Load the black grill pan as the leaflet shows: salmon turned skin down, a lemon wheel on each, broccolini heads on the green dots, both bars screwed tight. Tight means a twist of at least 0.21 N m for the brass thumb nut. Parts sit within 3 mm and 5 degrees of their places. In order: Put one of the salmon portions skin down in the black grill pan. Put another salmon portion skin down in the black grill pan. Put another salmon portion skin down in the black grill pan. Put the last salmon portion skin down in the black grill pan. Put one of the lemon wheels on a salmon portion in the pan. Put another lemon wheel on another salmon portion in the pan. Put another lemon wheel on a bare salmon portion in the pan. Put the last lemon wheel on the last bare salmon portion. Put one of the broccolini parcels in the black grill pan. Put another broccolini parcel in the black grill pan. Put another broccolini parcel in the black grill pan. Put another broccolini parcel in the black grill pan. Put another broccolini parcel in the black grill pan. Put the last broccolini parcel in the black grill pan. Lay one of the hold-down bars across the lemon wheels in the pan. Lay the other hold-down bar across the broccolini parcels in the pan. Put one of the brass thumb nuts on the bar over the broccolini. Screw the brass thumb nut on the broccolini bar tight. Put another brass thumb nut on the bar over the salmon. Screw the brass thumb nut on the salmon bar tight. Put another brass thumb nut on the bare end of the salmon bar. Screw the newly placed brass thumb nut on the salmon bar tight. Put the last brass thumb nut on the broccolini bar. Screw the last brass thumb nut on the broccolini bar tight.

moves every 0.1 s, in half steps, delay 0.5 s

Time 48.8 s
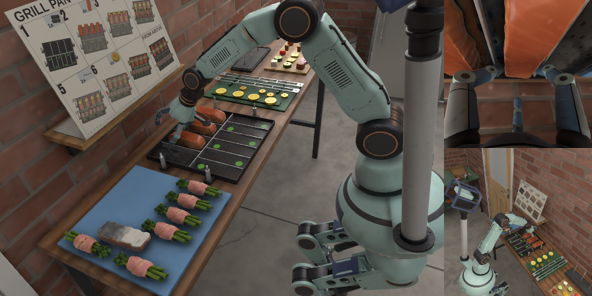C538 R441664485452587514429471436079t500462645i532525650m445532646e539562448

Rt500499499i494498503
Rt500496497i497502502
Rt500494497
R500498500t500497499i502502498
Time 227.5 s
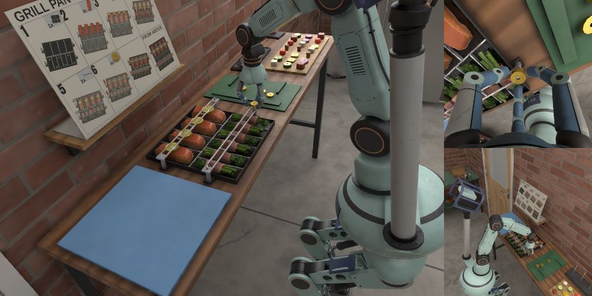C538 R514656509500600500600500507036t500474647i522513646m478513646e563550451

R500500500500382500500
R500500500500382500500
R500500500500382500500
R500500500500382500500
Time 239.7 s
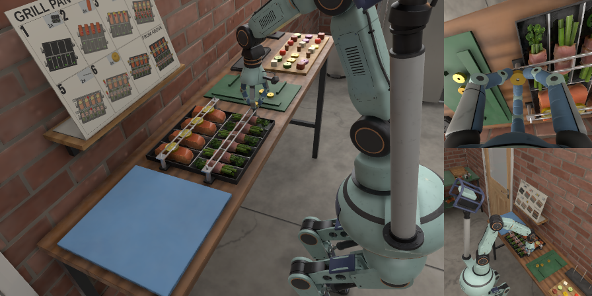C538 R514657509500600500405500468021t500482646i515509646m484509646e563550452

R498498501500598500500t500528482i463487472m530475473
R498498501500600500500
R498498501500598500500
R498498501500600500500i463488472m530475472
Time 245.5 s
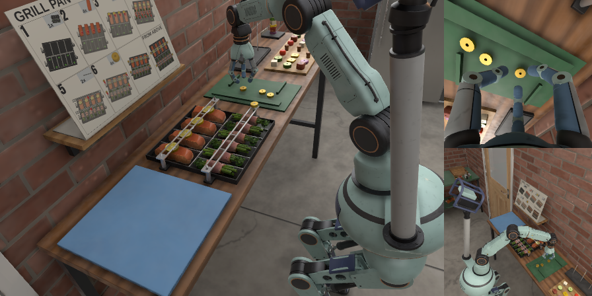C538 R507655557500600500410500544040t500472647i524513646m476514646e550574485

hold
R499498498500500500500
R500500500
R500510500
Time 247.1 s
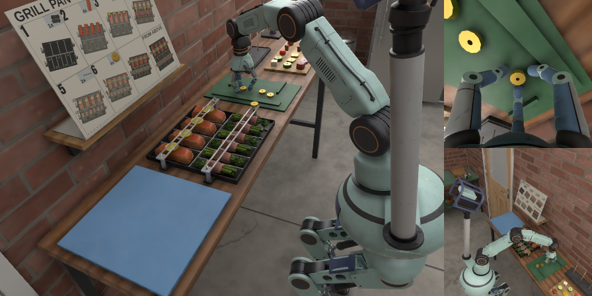C538 R506668561500600500404500526040t500472647i524513646m476514646e548579489

Rt500505500i496498500m504497500
Rt500505500i496498500m504497500
Rt500505500i496498500m504497500
Rt500499500i496498500m499500500
Rt500503499i497498499m503498499
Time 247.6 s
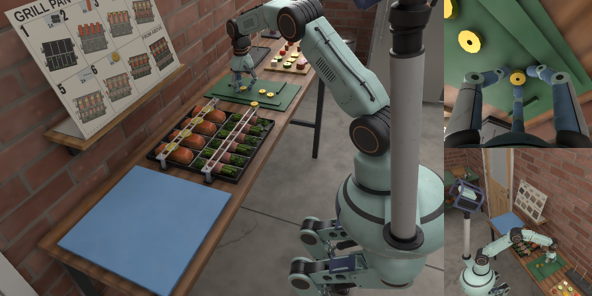C538 R506668561500600500404500526032t500477647i521512646m479513646e548579489

Rt500509496i490494495m511494495
Rt500512495i487493493m515492493
R500494500
R500482500
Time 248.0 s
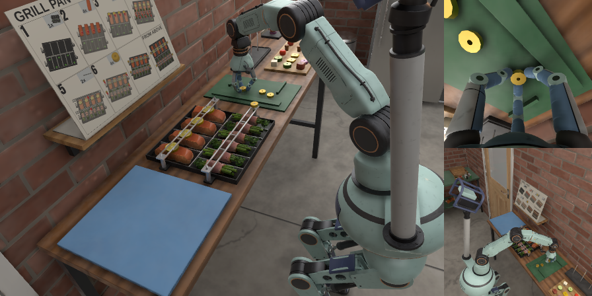C538 R506668561500600500404500527025t500481647i518510647m482510647e548579489

R495472496500490500500
R488466486500472500500
R478464474500448500500
R468468464500424500500
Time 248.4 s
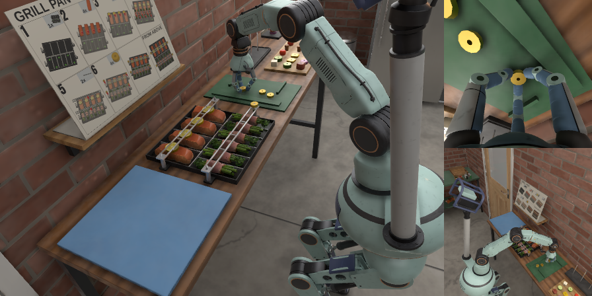C538 R506668560500600500404500526022t500482646i517509646m483510646e548578489

R460470455500406500500t500511495i487492493m513492493
R458472451498398501500t500512494i485491491m515491491
R458474451498398501500t500514493i483490490m517490490
R458476451500398500500i482490490m518490490
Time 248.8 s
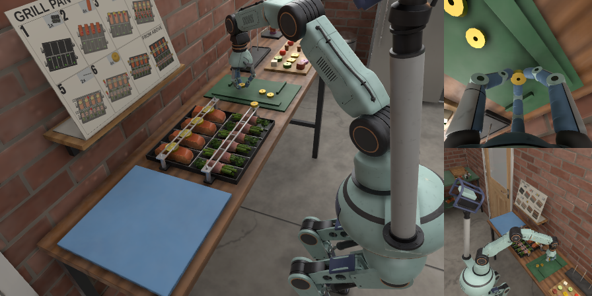C538 R505662559500600500401500517022t500482646i517509646m483510646e548577487

R458474451500394500500t500514493m517490490
R458474451498394501500
R458480451499396503500
R458486451499398503500
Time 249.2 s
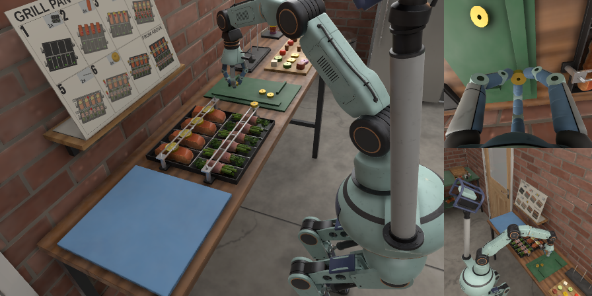C538 R497656550500600500412500453021t500482646i517509646m484509646e546573481

R461494456500404500500
R468508466502418499500
R476518475500438500500
R487518485500462500500
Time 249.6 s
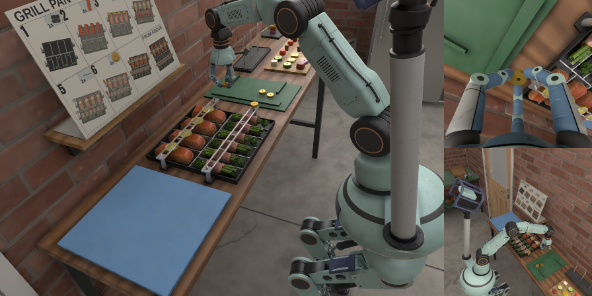C538 R487650540500600499470499404021t500483646i517509646m484509646e544571476

R494512492501480502500
Rt500512495i485491492m515492493
R500500500500498500500t500509496i487493493m512494494
hold
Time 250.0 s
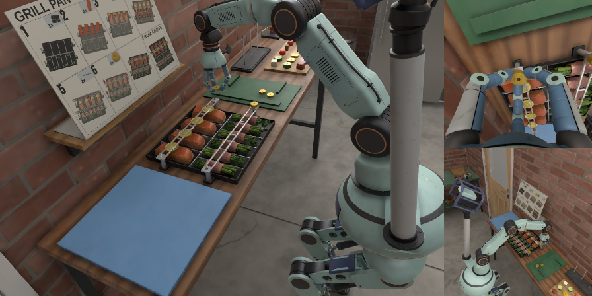C538 R478650530500600500545500410021t500483646i517509646m484509646e540570471

hold
R498504501
R498508501
R498510501
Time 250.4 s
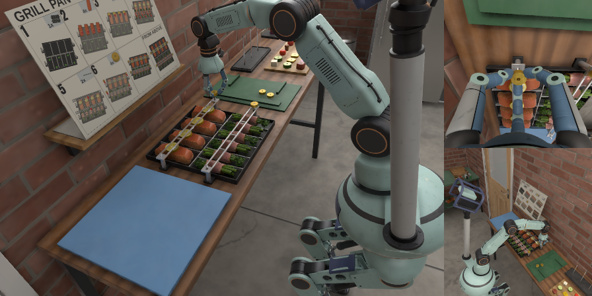C538 R477652528500600500556500417021t500482646i517509646m484509646e540570471

R500510500
R500510500
R500508500
hold
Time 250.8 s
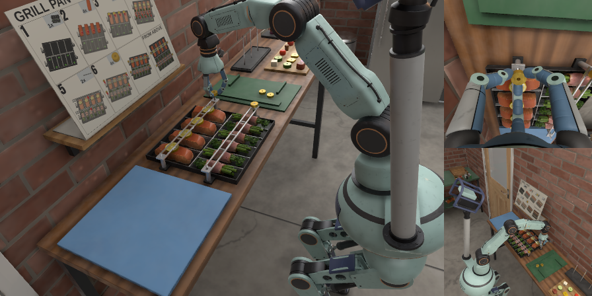C538 R477652528500600500556500417021t500482646i517509646m484510646e540571471

hold
hold
R500504500
R500508500
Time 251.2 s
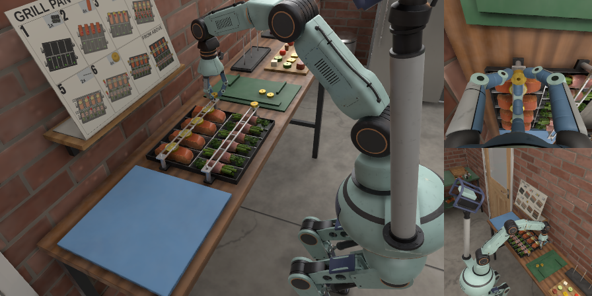C538 R477655528500600500556500417021t500482646i517509646m484510646e539571472

R500508500t500511495i486492492
R500506500500504500500
R500502500500526500500i485491492m514492493
R500502500500556500500i486492493m513493494
R501502502500586500500
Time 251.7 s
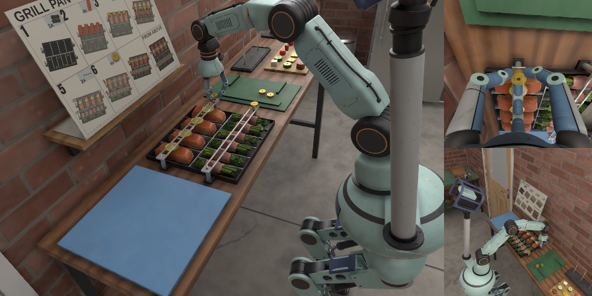C538 R477656528500600500556500417021t500482646i517509646m484510646e539572472

R501502502500606500500i485492492m513492493
R501502502500614500500t500513494i483491491m515490492
R502500499499618498500t500514493i481490489m517489490
R502500499499618498500t500515492i480490488m518489489
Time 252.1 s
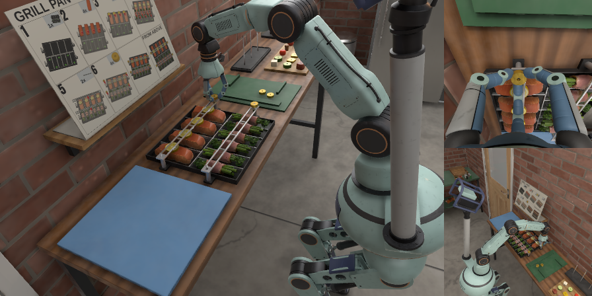C538 R477657528500600500550500413021t500482646i517509646m484510646e539572472

R502500499500620500500t500515493
R502500499500620500500
R502500499500618500500
R502500499500618500500
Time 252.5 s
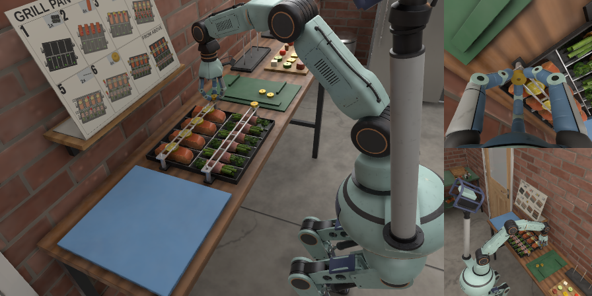C538 R477657529500600500468500405021t500483646i517509646m484510646e539572472

R501500497500620500500
R499500498500618500500
R499500498500618500500
R499500498500618500500
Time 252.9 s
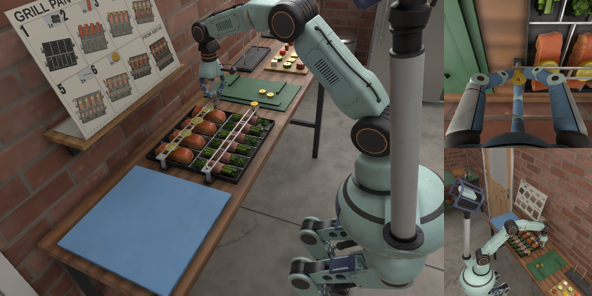C538 R477657529500600500406500465021t500483646i517509646m484510646e539571472

R499500498501620502500
R499500498501618502500
R500500500500618500500
R500500500500618500500
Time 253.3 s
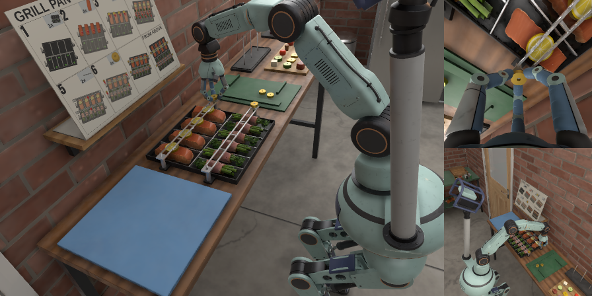C538 R477657528500600500409500542021t500483646i517509646m484510646e539571471

R500500500500620500500
R500500500500620500500
R498500501500620500500
R498500501501618502500
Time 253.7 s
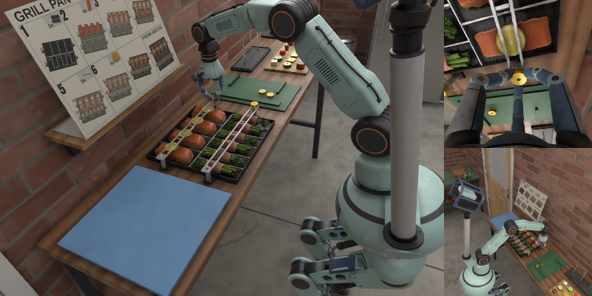C538 R477657528500600501474499597021t500483646i517509646m484510646e539571471

R500500500501618502500
R500498500500618500500
R498498501499614498500
R501500502500596500500
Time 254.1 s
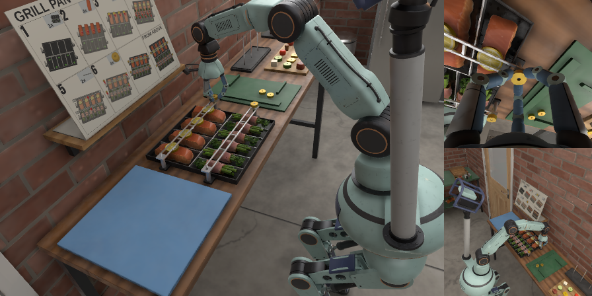C538 R477657528500600500568500574021t500483646i517509646m484510646e539572472

R501500502500572500500
R500498500500540500500
hold
R500500500502502499500t500510495i485493493m511492494
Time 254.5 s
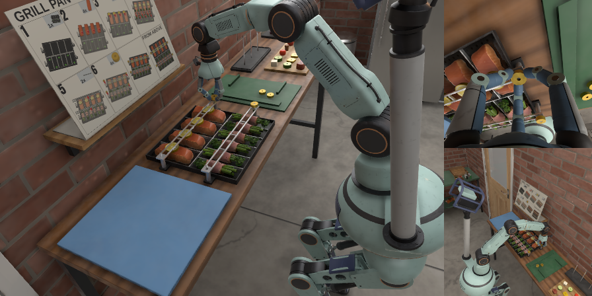C538 R477657528500600500600500506021t500483646i517509646m484510646e539571471

Rt500512494i483492492m513491493
Rt500510495i485493493m512492494
hold
Rt500506498i492496497m507496497
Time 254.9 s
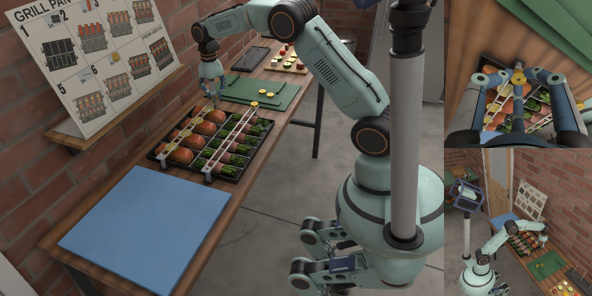C538 R477657528500600500588500453021t500483646i517509646m484510646e539572472

Rt500501500i499499500m501499500
Rt500498500i502501500m498501500
Rt500496500i503502500m497502500
Rt500494500i505503500m495503500
Rt500494500
Ri502501500
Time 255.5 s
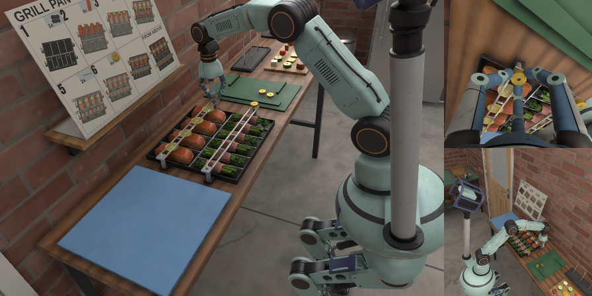C538 R477657528500600501588500452023t500482647i518510647m483510646e539571471

hold
R500498500500488500500
R500498500500464500500
R500498500500434500500
R500498500499404498500
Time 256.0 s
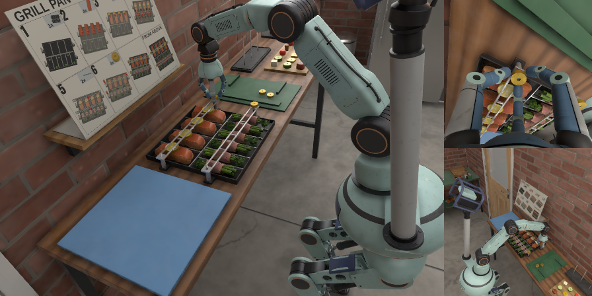C538 R477657528500600501588500452034t500476647i522512647m479512646e539572471

R500498500499388498500
R500498500498384501500
R500498500498382501500
R503500501500384500500
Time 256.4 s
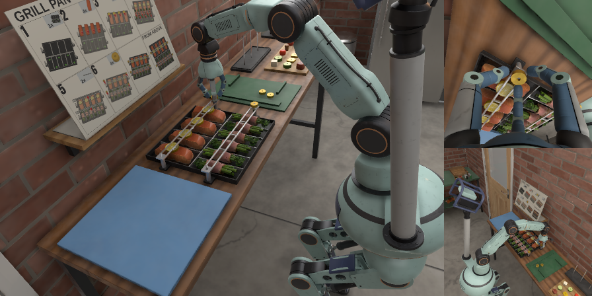C538 R477657528500600501595500470036t500474646i523513646m478513647e539571471

R500502500500382500500
R500500500500382500500
R500500500500380500500
R500500500500382500500
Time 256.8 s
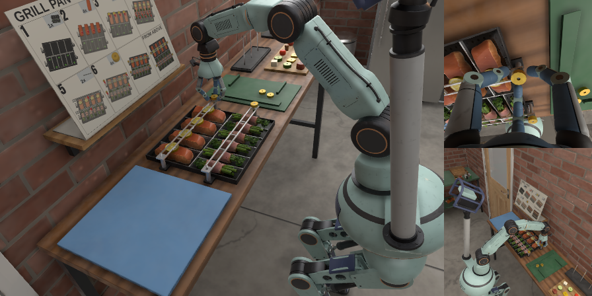C538 R477656528500600500587500550036t500474646i523513646m478513647e539572472

R500500500500382500500
R500500500500380500500
R502500499500384500500
R502500499500382500500
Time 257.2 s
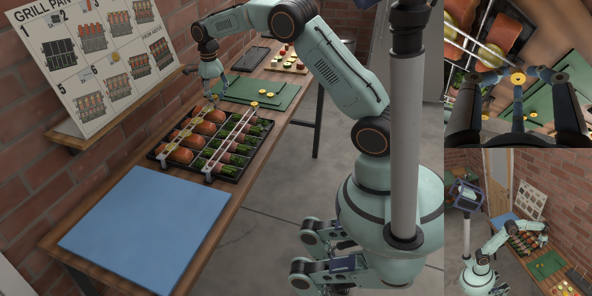C538 R477656528500600500516499599036t500474646i523513646m478513647e539571471

R500500500500382500500
R499500503500382500500
R501500502500382500500
R500500500500384500500
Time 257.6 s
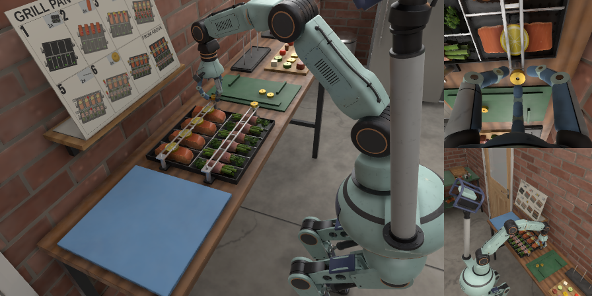C538 R477656528500600501442499581036t500474646i523513646m478513647e539571471

R500500500502380499500
R500500500502380499500
R502500499500384500500
R502500499500382500500
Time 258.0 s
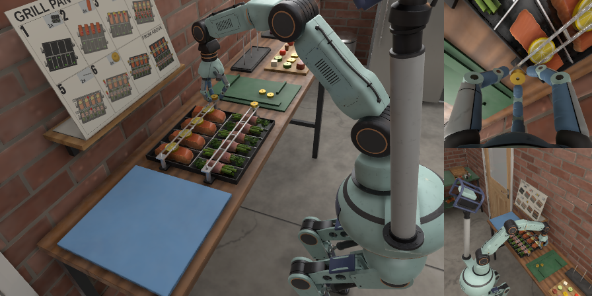C538 R477656528499600500400499496036t500474646i523513646m478513647e540571471

R500502500500382500500
R500502500500382500500
R500502500500390500500
R500502500500412500500
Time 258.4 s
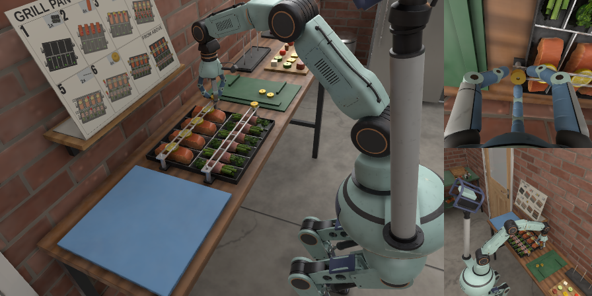C538 R477656528500600500440500420036t500474646i523513646m478513647e540571471

R500502500500442500500
R500500500500472500500
R500500500
hold
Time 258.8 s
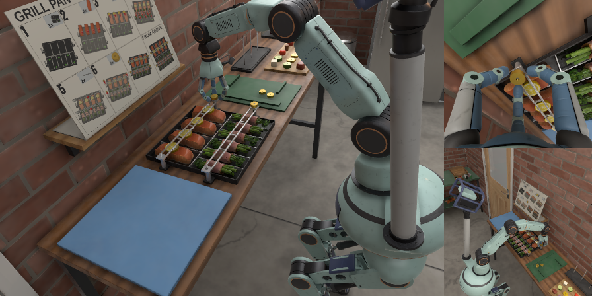C538 R477656528500600500524500403036t500474646i523513646m478513647e539571472

hold
Rt500505500i496498500m504497500
hold
Rt500505500i496498500m504497500
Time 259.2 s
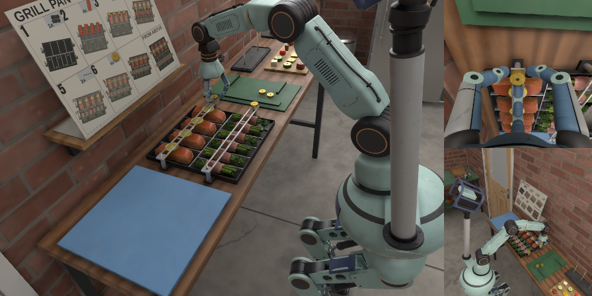C538 R477657528500600500556500417036t500474646i523513646m478513647e539571472

Rt500505500i496498500m505498500
Rt500505500i496498500m504498500
Rt500499500i496498500m505498500
Rt500504498i495497497m505497497
Rt500510496i489494494m511493494
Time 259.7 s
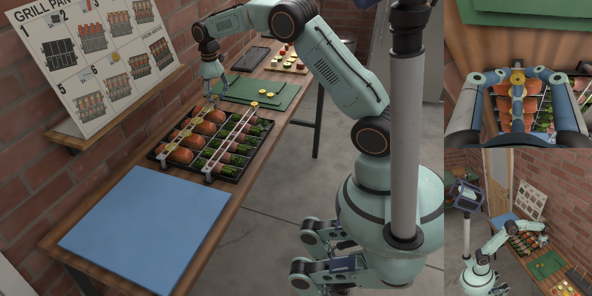C538 R477657528500600500556500417027t500479647i519511647m481511647e539571472

Rt500515493i484491490m516491490
Rm516491491
R500500500500512500500i485491492
R500498500500538500500
R500498500502566499500m515490491
R500498500502594499500
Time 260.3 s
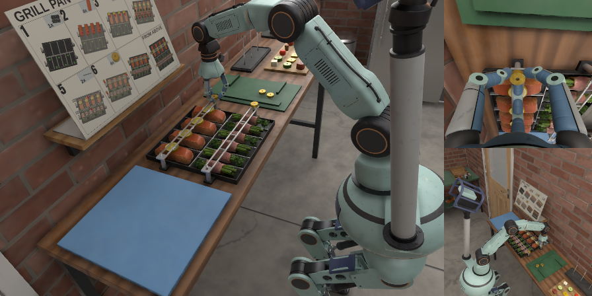C538 R477657528500600500556500417022t500481647i516509646m484509646e539571472

R502498499500610500500
R502498499500618500500
R500498500500618500500
R500498500500620500500m514489491
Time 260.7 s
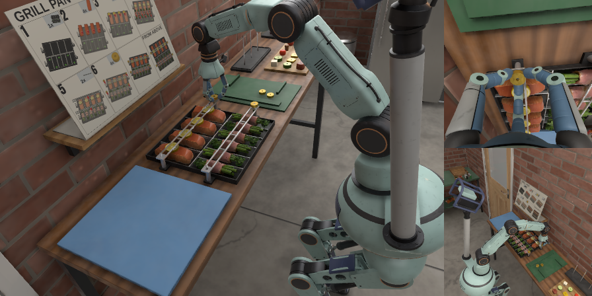C538 R477657528500600500532500405021t500482646i517509646m485510646e539571472

R502498499500620500500
R502498499500620500500
R500498500500618500500
R501498502500618500500
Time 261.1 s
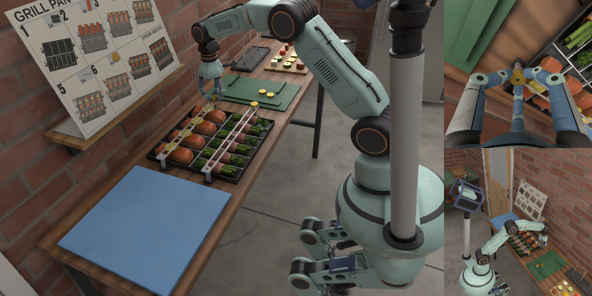C538 R477657528500600500460500408021t500482646i517509646m485510646e539571471

R503498501500618500500
R502498499500618500500
R502498499500618500500
R502498499500616500500t500512494m514488491
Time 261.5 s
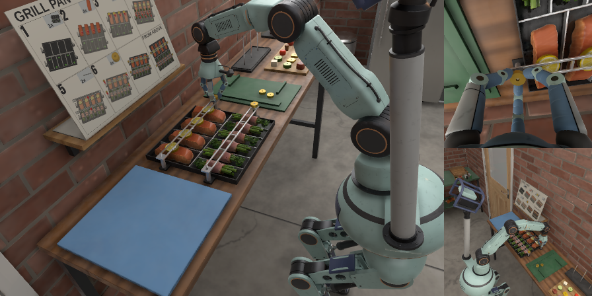C538 R477657528500600500401500485021t500482646i516509646m484510646e539571471

R502498499500616500500
R502498499500618500500
R502498499500618500500
R502498499500618500500
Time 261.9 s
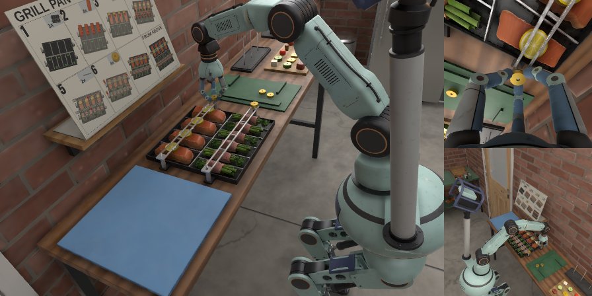C538 R477657528500600500426500568021t500482646i517509646m484510646e539571472

R502498499500618500500
R502498499500620500500m513488492
R502498499500618500500
R502498499500618500500
